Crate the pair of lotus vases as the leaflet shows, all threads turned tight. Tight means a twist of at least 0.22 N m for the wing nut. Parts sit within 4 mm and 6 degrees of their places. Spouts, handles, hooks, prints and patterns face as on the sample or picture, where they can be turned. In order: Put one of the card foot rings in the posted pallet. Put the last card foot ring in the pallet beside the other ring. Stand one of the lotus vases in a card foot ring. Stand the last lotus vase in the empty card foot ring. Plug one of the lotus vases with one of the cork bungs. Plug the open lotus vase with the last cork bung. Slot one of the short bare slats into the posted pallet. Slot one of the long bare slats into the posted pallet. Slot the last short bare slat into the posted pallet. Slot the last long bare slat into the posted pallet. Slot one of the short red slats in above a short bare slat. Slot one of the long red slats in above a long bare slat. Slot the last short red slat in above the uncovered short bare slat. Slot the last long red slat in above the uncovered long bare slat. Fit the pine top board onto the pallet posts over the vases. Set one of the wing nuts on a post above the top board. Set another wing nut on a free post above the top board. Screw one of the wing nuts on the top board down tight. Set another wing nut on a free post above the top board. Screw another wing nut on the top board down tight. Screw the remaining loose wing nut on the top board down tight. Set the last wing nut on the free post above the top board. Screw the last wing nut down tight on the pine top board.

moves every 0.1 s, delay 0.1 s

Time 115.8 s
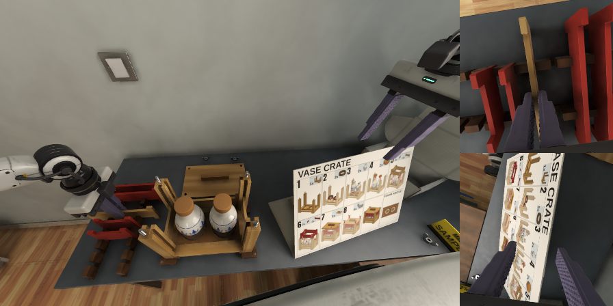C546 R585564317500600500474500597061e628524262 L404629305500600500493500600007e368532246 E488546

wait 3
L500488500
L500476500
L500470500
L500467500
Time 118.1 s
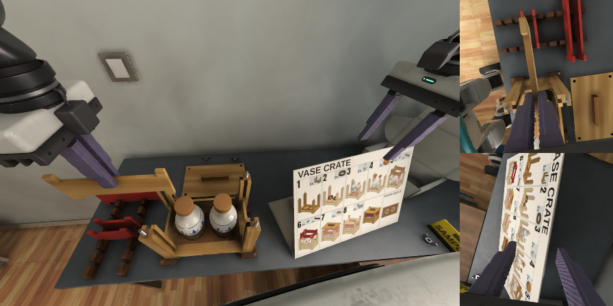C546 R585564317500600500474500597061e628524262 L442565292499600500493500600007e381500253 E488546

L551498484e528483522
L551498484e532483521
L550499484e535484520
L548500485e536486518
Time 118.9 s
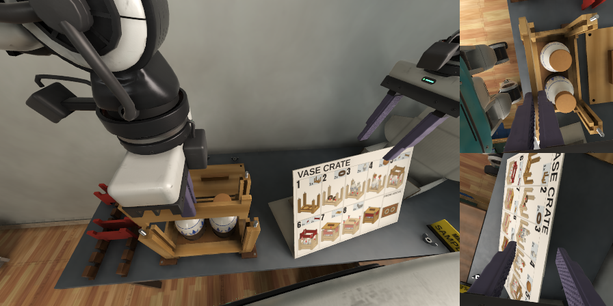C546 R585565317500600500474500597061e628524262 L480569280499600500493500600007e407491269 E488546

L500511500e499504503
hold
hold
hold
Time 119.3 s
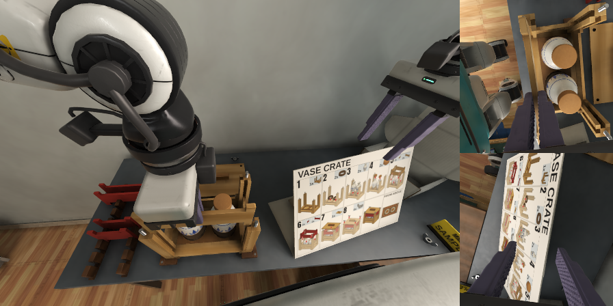C546 R585564317500600500474500597061e628524262 L480573280500600500493500600007e407492269 E488546

hold
L499502500
L499505500499500500500
L499508500
L500508500
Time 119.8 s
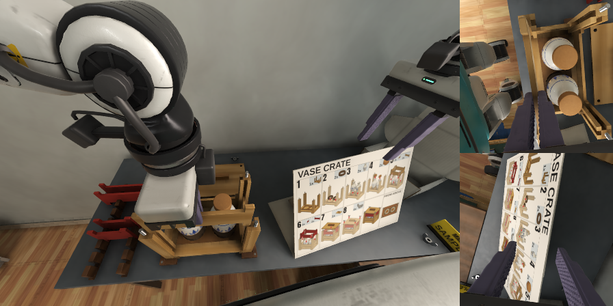C546 R585564317500600500474500597061e628524262 L480575280500600499493501600007e407493270 E488546

L500509500
L500512500
L500519500
L500526500
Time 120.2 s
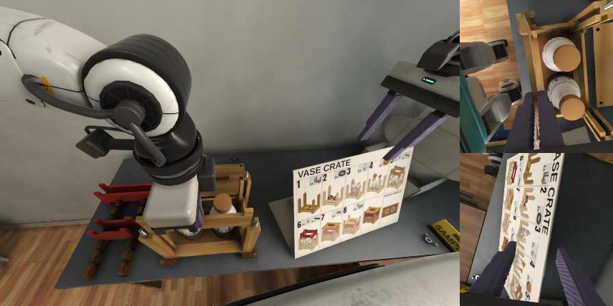C546 R585564317500600500474500597061e628524262 L480581280500600499493501600007e408495272 E488546

L500531500
L500534500e507511510
L500535500
L500535500
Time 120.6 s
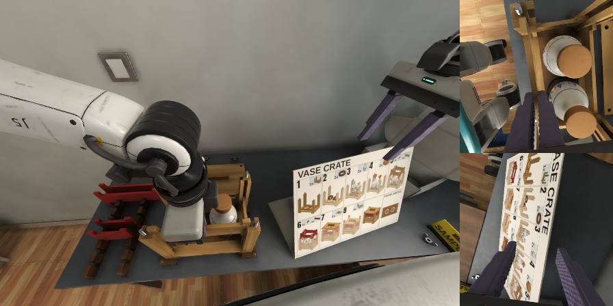C546 R585565317500600500474500597061e628524262 L480596280499600499493501600007e410501277 E488546

L500535500
L500535500
L500533500
L500530500
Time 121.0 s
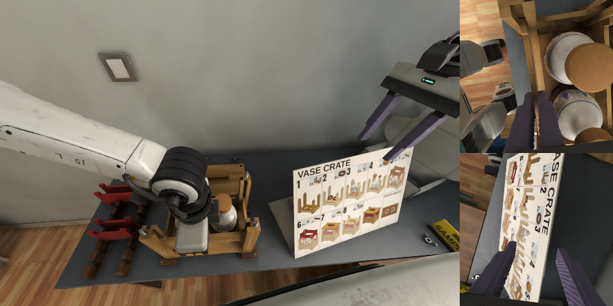C546 R585565317500600500474500597061e628524262 L480612280499600499493501600007e414509282 E488546

L501523500
L500515500e506505503
L500511500e505503502
L500509500
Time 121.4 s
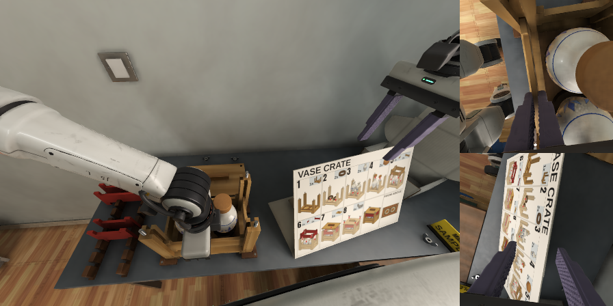C546 R585564317500600500474500597061e628524262 L480620280500600499493501600007e416512284 E488546

hold
L500501500
hold
hold
L500500500500500500511
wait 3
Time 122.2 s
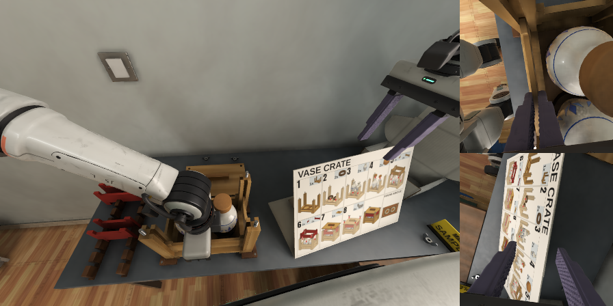C546 R585564317500600500474500597061e628524262 L480621280500600499493501600008e416513284 E488546

hold
hold
L500493500
L500480500
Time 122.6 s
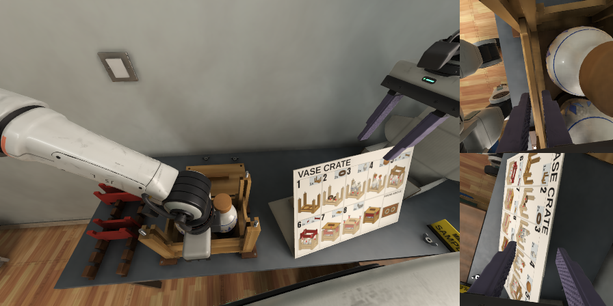C546 R585564317500600500474500597061e628524262 L480621280500600499493501600018e416513284 E488546

L500469500
L500461500
L500458500
L500457500
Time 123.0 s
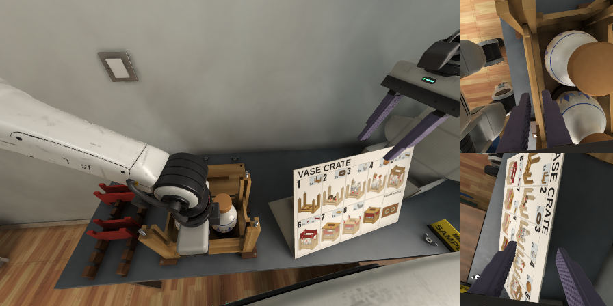C546 R585564317500600500474500597061e628524262 L480606280500600500493500600018e412504279 E488546

L500457500
L500457500e493479486
L497457500500500500504e492480484
L492458501
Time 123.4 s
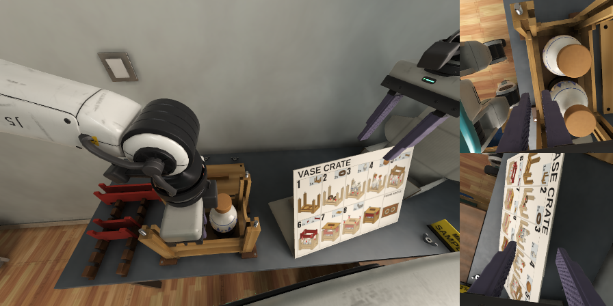C546 R585565317500600500474500597061e628524262 L480587280500600500493500600018e408496272 E488546

L479469502
L461487504
L449499505
L446503505e456514470
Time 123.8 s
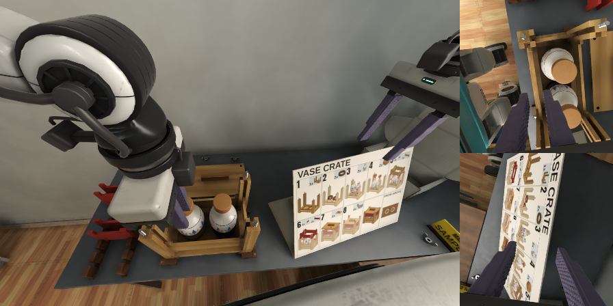C546 R585565317500600500474500597061e628524262 L467576281500600500493500600022e392497263 E488546

L447503505
L447502505
L447502506
L446503506
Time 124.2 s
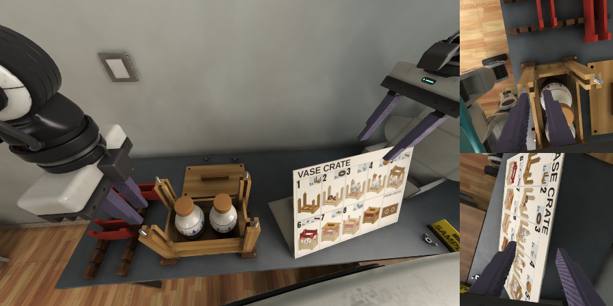C546 R585565317500600500474500597061e628524262 L444577283501600500493500600022e375505247 E488546

L446503506e477518465
L447503506e481517466
L449508506e484519469
L451518505e487522474
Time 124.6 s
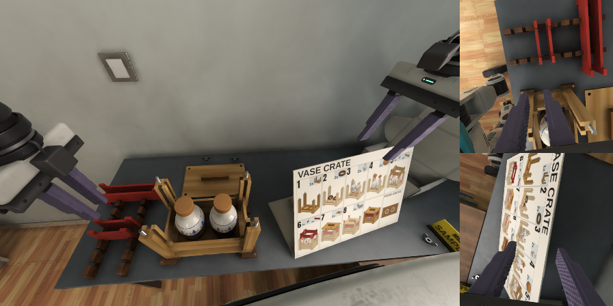C546 R585565317500600500474500597061e628524262 L421578286501600500493500600022e365514232 E488546

L461530504e491520482
L474542504e494518490
L486549503e496515496
L495552501
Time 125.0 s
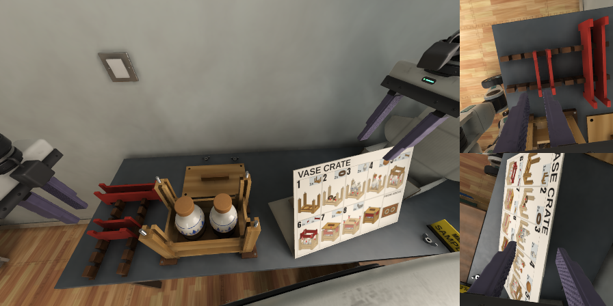C546 R585564317500600500474500597061e628524262 L406594288501600499493501600022e362523227 E488546

L499551500
L500547500501500500500
L500538501
L501527500
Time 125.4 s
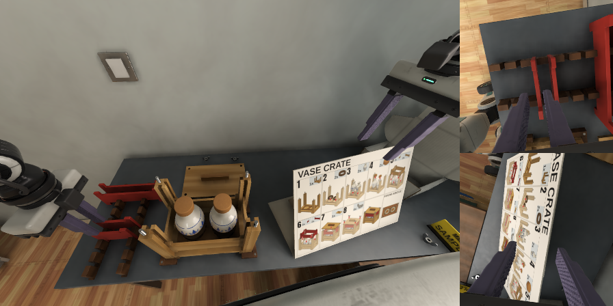C546 R585564317500600500474500597061e628524262 L405615288500600499493501600022e362528230 E488546

L501516500
L500507500
hold
hold
